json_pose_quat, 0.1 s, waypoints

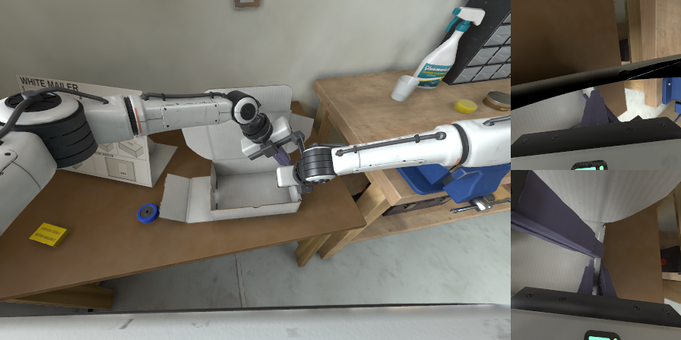R 497 -125 31, 43 2 -90, 10 -100 2, 10. L 520 -114 91, 5 -53 -85, 8 -85 53, 0. Base. Head -1 53. Camera 142 -2 570, 60 -1 -80, -2 -100 0
{"right": {"position": [0.497, -0.125, 0.031], "rotation": [0.002, -0.974, -0.049, -0.222], "gripper": 0.010}, "left": {"position": [0.520, -0.114, 0.091], "rotation": [0.275, 0.960, 0.044, 0.012], "gripper": 0.000}, "base": [0.000, 0.000, 0.000], "head": [-0.022, 0.924]}

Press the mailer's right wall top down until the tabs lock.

{"right": {"position": [0.497, -0.126, 0.024], "rotation": [-0.009, -0.976, -0.049, -0.212], "gripper": 0.000}, "left": {"position": [0.517, -0.095, 0.105], "rotation": [0.256, 0.966, 0.040, 0.011], "gripper": 0.040}, "head": [-0.016, 0.924]}
